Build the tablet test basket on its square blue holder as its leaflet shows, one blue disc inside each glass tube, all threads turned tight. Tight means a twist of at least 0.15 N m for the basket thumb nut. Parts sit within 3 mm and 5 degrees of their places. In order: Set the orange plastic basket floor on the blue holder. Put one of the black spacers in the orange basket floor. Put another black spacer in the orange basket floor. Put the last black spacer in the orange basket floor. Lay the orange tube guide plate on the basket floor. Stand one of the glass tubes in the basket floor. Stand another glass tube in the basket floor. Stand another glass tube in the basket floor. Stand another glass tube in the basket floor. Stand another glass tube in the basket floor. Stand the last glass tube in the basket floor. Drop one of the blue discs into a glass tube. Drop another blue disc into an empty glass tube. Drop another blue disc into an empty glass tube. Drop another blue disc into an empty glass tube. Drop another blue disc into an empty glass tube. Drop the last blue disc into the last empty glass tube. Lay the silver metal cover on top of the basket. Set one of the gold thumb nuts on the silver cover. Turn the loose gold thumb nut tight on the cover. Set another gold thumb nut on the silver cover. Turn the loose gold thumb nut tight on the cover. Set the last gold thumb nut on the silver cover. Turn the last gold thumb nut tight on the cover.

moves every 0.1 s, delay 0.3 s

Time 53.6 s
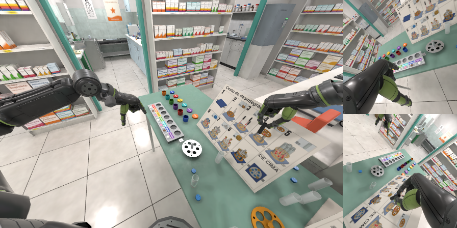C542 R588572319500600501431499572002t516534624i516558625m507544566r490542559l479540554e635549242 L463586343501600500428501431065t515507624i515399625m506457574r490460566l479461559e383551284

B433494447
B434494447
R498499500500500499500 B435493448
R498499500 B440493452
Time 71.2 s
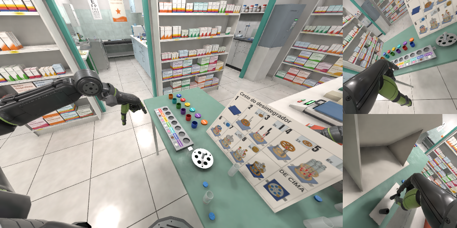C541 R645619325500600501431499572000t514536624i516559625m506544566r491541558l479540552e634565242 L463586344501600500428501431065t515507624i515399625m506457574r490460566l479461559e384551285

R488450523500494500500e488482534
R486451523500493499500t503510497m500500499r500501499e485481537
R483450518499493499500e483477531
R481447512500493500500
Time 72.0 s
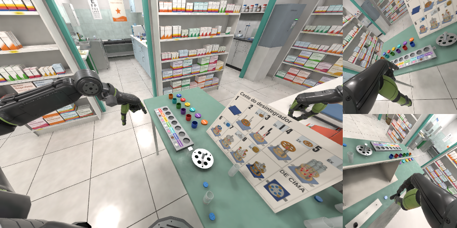C541 R636579338500600501420499560001t516536624i516559625m506545563r490542556l478541551e627549260 L463586344501600500428501431065t515507624i515399625m506457574r490460566l479461559e384551284

R465458493499495500500
R461464490500495500500e500486496
R455479487500496500500e507495487
R451496484500496500500
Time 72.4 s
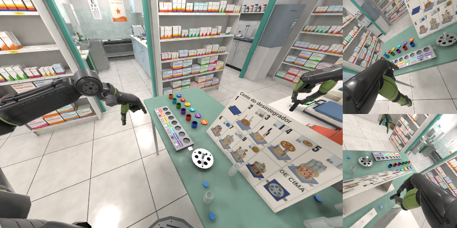C541 R625558338500600501416499555001t516536624i516559625m506545563r490542556l478541551e623541263 L463586344501600500428501431065t515507624i515399625m506457574r490460566l479461559e384551284

R451514483500496501500
R455526484500497501500
R459531485500498501500
R463531486500498501500
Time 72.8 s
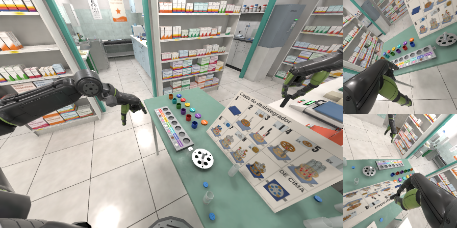C541 R605552333501600501413501549001t516536624i516559625m506545563r490542556l478541551e626539259 L463587344501600500428501431065t515507624i515399625m506457574r490460566l479461559e384551284

R469528488500498501500
R474523490500498501500
R480515493
R487509495500499501500e501502498
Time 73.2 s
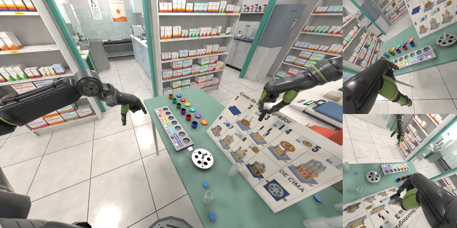C541 R588565327501600501411501546001t516536624i516559625m506545563r490542556l478541551e630546253 L463587344501600500428501431065t515507624i515399625m506457574r490460566l479461559e384551284

R494504496e500500500
Re500500500
hold
hold
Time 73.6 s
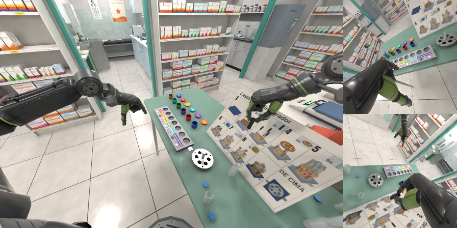C541 R581572325500600501410500544001t516536624i516559625m506545563r490542556l478541551e631549252 L463587344501600500428501431065t515507624i515399625m506457574r490460566l479461559e384551284

R500500499
hold
R500500499
R501500499
R501500499
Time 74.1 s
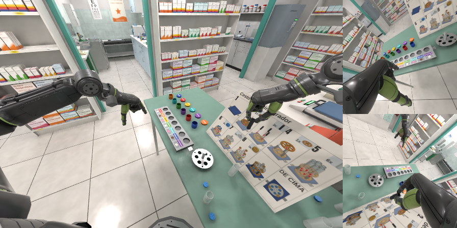C541 R580572324500600501410500544001t516536624i516559625m506545563r490542556l478541551e631549252 L463587344501600500428501431065t515507624i515399625m506457574r490460566l479461559e384551284

hold
hold
hold
B499500495
B497501486
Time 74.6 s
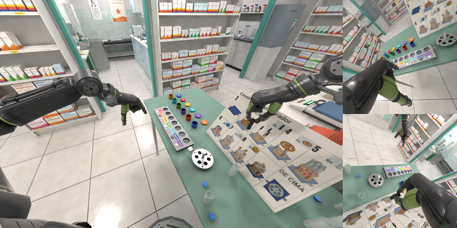C541 R581572325500600501410500544001t516536624i516559625m506545563r490542556l478541551e631549251 L463587344501600500428501431065t515507624i515399625m506457574r490460566l479461559e384551284

B495502475
B492503466
B490504457
B489505449
B487506440
